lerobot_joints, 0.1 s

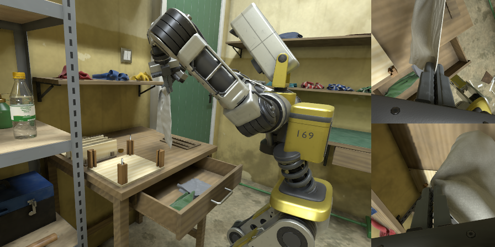R joints 106 14 -74 72 -103 85 147, 584 -10 1124, 55 21 -81, -83 4 -56, 4. L joints 145 40 -124 92 -33 73 0, 439 125 1129, 9 -47 -88, -66 -69 30, 2. Torso joints 332. Base. Camera -130 791 1182, 57 -79 -22, -80 -59 6
{"right_j1.pos": 106.3, "right_j2.pos": 14.2, "right_j3.pos": -73.6, "right_j4.pos": 72.1, "right_j5.pos": -103.4, "right_j6.pos": 85.4, "right_j7.pos": 146.9, "right_grip.pos": 4, "left_j1.pos": 144.8, "left_j2.pos": 39.9, "left_j3.pos": -123.9, "left_j4.pos": 92.3, "left_j5.pos": -33.1, "left_j6.pos": 72.7, "left_j7.pos": -0.3, "left_grip.pos": 2, "t1.pos": 331.8, "forward.pos": 0.0, "left.pos": 0.0, "turn_left.pos": 0.0}

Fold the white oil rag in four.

{"right_j1.pos": 106.0, "right_j2.pos": 12.8, "right_j3.pos": -73.8, "right_j4.pos": 71.2, "right_j5.pos": -104.4, "right_j6.pos": 84.4, "right_j7.pos": 148.6, "right_grip.pos": 6, "left_j1.pos": 145.1, "left_j2.pos": 39.4, "left_j3.pos": -124.7, "left_j4.pos": 92.8, "left_j5.pos": -32.0, "left_j6.pos": 72.1, "left_j7.pos": 4.4, "left_grip.pos": 0, "t1.pos": 331.8, "forward.pos": -0.2, "left.pos": 0.0, "turn_left.pos": 0.0}
